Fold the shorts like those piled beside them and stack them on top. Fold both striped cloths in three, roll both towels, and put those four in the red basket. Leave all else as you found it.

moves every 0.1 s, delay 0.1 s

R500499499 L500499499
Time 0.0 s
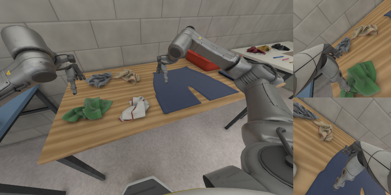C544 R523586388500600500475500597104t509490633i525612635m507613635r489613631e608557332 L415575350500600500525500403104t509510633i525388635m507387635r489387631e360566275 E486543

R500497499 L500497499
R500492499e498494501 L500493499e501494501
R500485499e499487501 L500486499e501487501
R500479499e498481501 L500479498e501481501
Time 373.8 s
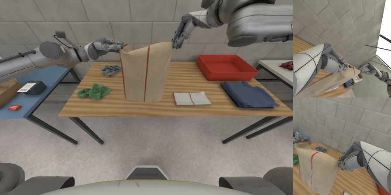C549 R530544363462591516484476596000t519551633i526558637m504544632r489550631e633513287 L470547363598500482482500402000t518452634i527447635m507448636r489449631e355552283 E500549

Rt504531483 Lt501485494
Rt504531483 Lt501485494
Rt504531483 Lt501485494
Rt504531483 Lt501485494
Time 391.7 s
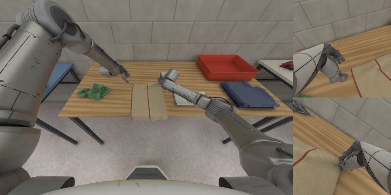C549 R530649422488598516493483598000t519552633i526560637m505544632r489551631e588603315 L459633417539591511505510401045t514480634i525419636m507419635r489418631e432522331 E500549

Rt503530483
Rt503530483 L502500498499501500500
Rt503530483 L507503495497502499500
Rt503530483 L514508489495505498500
Rt503530483 L522513483493508498500
Rt503530483 L529517478490510497500
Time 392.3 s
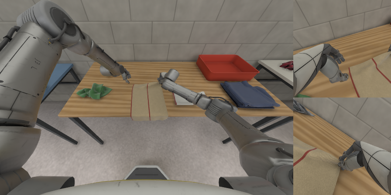C549 R530649422488598516493483598000t519552633i526560637m505544632r489551631e588603315 L462634415540591506502506400045t514480634i525419636m507419635r489418631e431523331 E500549

Rt503530483 L535518473488512497500
Rt503530483 L536517470487514497500
Rt503530483 L536513470488515499500e481526502
Rt503530483 L532509472489515501500e478529501
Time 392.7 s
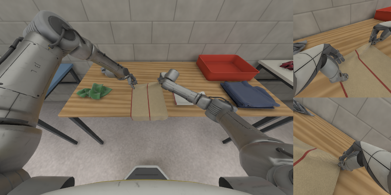C549 R530649422488598516493483598000t519552633i526560637m505544632r489551631e588603315 L475642404543589485485490402045t514480634i525419636m507419635r489418631e427530332 E500549

Rt503530483 L529505474491514502500e475534501
Rt503530483 L520500481494512504500e472535498
Rt503530483 L511494491498509507500e473533496
Rt503530483 L502489501502505509500e474534495
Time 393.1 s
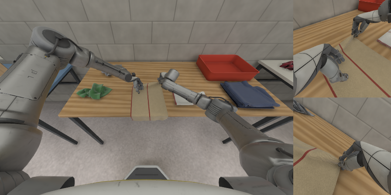C549 R530649423488598516493483598000t519552633i526560637m505544632r489551631e588603315 L486645394534587466467477408045t514480634i525419636m507419635r489418631e419539332 E500549

Rt503530483 L494483511506501509500e476532495
Rt503530483e496499503 L486479519510497509500e477530493
Rt503530483 L480474524512494510500e480525492
Rt503530483 L475472526513491509500e483523493
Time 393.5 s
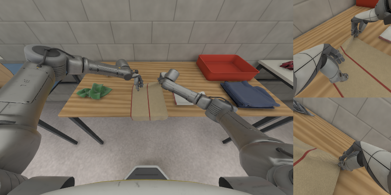C549 R530649422488598516493483598000t519552633i526560637m505544632r489551631e588602315 L484639398521593471468478408045t514480634i525419636m507419635r489418631e408550329 E500549

Rt503530483 L472470527514490508500e485521493
Rt503530483 L471472525513489507500e489519495
Rt503530483 L473473522512489506500e491516494
Rt503530483 L477477516510491504500e494511497
